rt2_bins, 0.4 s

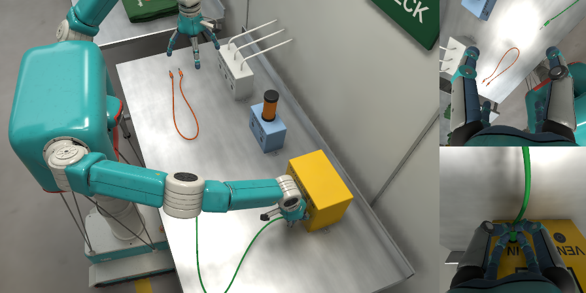R 656 -409 55, 31 5 -95, 57 79 23, 12, tips 0 -10 121, 11 0 121, 0 15 123, -14 0 123. L 419 16 425, 0 0 -100, 0 -100 0, 126, tips 0 73 123, 73 0 123, 0 -73 123, -73 0 123. Base. Camera 327 -851 1107, 11 58 -80, 98 -20 -1

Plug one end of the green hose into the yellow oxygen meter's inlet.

0 125 127 127 128 128 128 254 128 128 128 128 128 128 128 128 128 128 128 128 128 128 128 128 128 128 0 128 128 128 128 128 128 128 128 128 128 128 128 128 128 128
